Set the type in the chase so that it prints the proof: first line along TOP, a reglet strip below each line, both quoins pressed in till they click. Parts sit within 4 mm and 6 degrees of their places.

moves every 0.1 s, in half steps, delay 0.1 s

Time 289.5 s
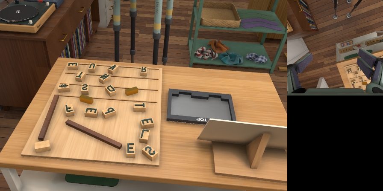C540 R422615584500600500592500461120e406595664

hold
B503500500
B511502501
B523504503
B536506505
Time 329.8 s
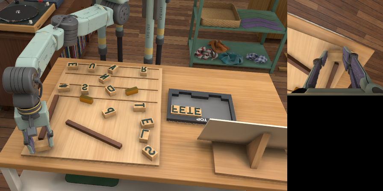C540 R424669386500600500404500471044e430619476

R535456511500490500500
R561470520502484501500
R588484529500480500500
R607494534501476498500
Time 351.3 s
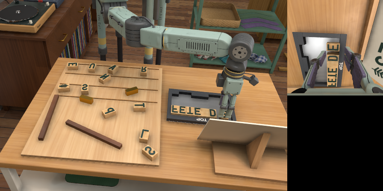C540 R574665428500600499494499400055e496616472

R398492447502464501500
R394494443500462500500
R395494439501462498500
R395494436500460500500
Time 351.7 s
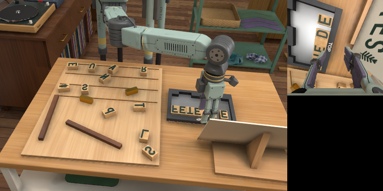C540 R557663419500600500515500401055e481616468

R397496433502460501500
R398494431502462501500
R399494427500462500500
R404494428499462502500
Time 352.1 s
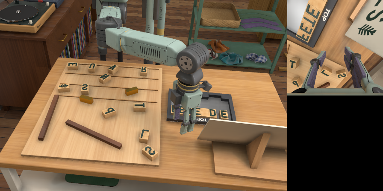C540 R532661403500600501546500411055e471616468

R416496433499464502500
R432498444499470502500
R452498460499480502500
R475504477499488502500
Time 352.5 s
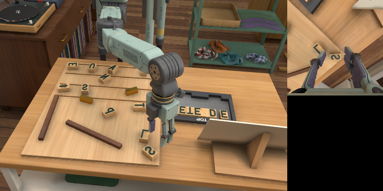C540 R514660389500600501566500425055e473616468

R491514490
R500520497
R501516498
R501508498
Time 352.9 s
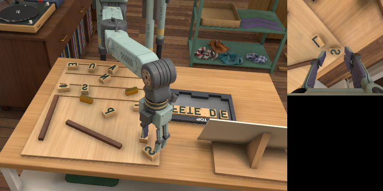C540 R511663386500600500570500429055e475617468

hold
hold
hold
R502514501
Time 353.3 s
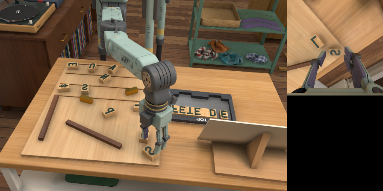C540 R511664386499600500570500429055e475618467

R503528500
R500534500
R500530500
R500522500
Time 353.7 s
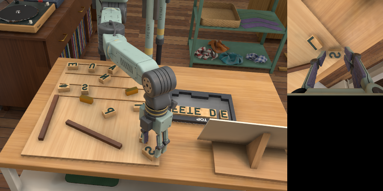C540 R511669386499600500570500429055e474620467

R500514500501498498485
R500506500
R500502500500500500500
hold
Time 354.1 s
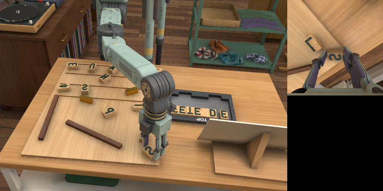C540 R511672386500600501571500429045e473622467

hold
hold
R500498500500500500493
R500482500500500500504
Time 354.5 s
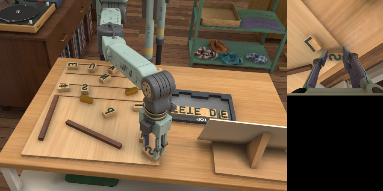C540 R511672386500600500571500429044e473622467

R502462501
R511452512498504499500
R525456523500510500500
R545470540500518500500
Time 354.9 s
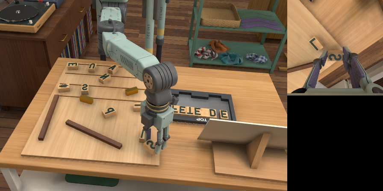C540 R513664387500600500569500428044e473619467

R566484558500524500500
R583492569500530500500
R592492571503532500500
R596492569503534500500
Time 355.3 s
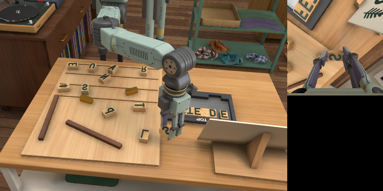C540 R527661399500600499555499416044e469616468

R602494569501534498500
R601496563500534500500
R602500556500534500500
R606504554500534500500
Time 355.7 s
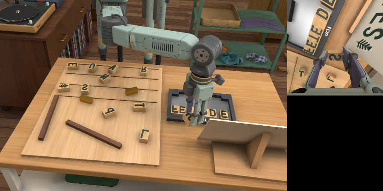C540 R548660413499600500533500405044e476614468

R608504551501534498500
R608506545500532497500
R609508541498532499500
R604510534499530502500
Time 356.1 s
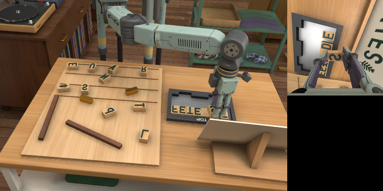C540 R570661424500600500509500400044e493614471

R595508530500528500500
R571508520498522499500
R546508510498514499500
R523512504498506499500
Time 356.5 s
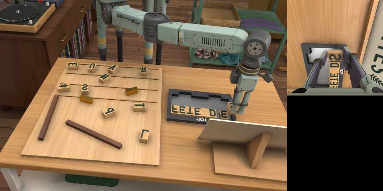C540 R588663429500600501490501400044e514616480

R509518502
R500518500
R498514499
hold
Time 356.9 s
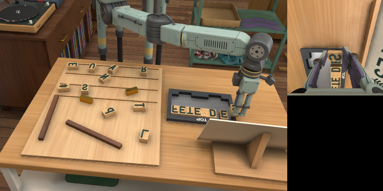C540 R590666430500600500489500401044e517618481

hold
hold
R501508498
R501514498
R487514500
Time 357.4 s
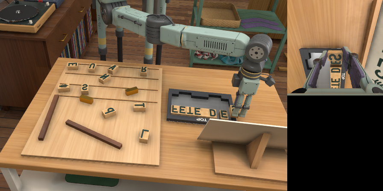C540 R590667429500600500489500401044e516618481

R473508504
R471502504
R482502503
R493506502
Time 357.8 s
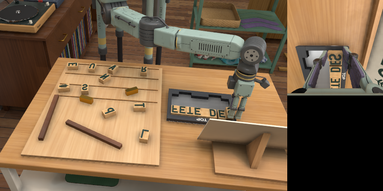C540 R586669430500600500489500401044e509619477

R500512500
R500520497
R501522496
R500516497
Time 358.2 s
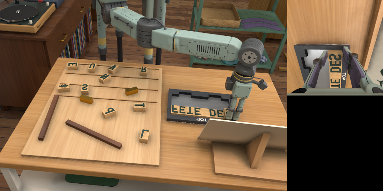C540 R585670430500600500489500401044e508620476

hold
hold
R500502500500500500510
R500502500500500500507
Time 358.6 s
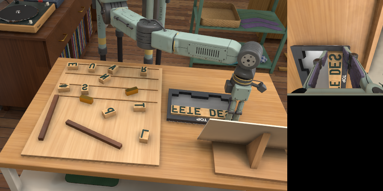C540 R585673429500600500489500401044e508621476

hold
hold
R500498500
R500486500
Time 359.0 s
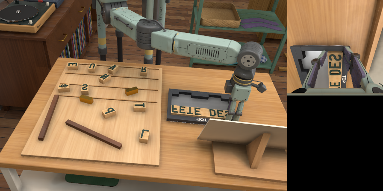C540 R585673429500600500489500401051e507621475

R498474499500500500496
R485460496500502500500
R465454492500504500495
R436464483500506500500
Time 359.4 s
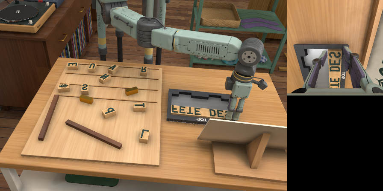C540 R584668429500600500488500401047e507619476

R411482478500508500496e407496467
R392492473500510500500
R382492473500510500496
R378492472503512500500
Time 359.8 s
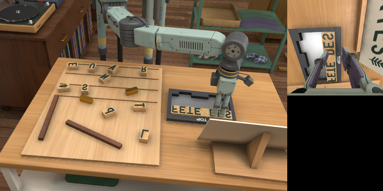C540 R570663426500600499484499401040e489616470

R379494470503512500495
R379496470502512501500
R378496472502512501495
R381496471502510501500
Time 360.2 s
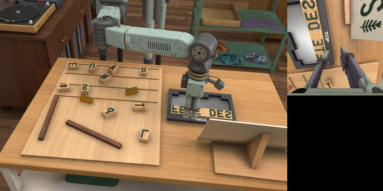C540 R541662419501600499475500403032e466615468

R379498470502510501497
R378498472502512501500
R382496473500512500500
R377496470500512500500
